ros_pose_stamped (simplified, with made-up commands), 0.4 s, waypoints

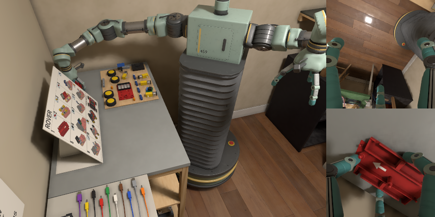R 339 -744 22, -16 -13 -98, 76 61 -21, 94, tips 0 -51 147, 50 26 147, -50 26 147. L 333 368 313, 0 0 -100, 0 -100 0, 142, tips 0 82 147, 71 -41 147, -71 -41 147. Base. Camera 1140 186 825, -68 -30 -67, -39 92 -2
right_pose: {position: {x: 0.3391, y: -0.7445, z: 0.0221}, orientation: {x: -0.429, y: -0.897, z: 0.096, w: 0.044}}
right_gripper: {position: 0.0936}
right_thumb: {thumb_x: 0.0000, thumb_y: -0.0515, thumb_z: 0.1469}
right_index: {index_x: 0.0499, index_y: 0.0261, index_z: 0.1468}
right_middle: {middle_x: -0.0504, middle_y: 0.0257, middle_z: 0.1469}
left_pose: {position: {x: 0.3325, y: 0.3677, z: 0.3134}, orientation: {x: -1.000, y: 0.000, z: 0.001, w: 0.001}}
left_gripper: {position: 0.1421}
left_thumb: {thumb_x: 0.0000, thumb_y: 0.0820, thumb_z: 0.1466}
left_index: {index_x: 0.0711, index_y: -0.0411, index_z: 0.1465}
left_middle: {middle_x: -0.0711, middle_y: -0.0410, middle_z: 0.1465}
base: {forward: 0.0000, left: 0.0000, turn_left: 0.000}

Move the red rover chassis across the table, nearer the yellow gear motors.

right_pose: {position: {x: 0.3389, y: -0.7442, z: 0.0796}, orientation: {x: -0.429, y: -0.897, z: 0.095, w: 0.043}}
right_gripper: {position: 0.0785}
right_thumb: {thumb_x: 0.0000, thumb_y: -0.0532, thumb_z: 0.1469}
right_index: {index_x: 0.0441, index_y: 0.0253, index_z: 0.1468}
right_middle: {middle_x: -0.0451, middle_y: 0.0263, middle_z: 0.1470}
left_pose: {position: {x: 0.3325, y: 0.3678, z: 0.3133}, orientation: {x: -1.000, y: 0.000, z: 0.000, w: 0.000}}
base: {forward: -0.0001, left: -0.0002, turn_left: 0.000}
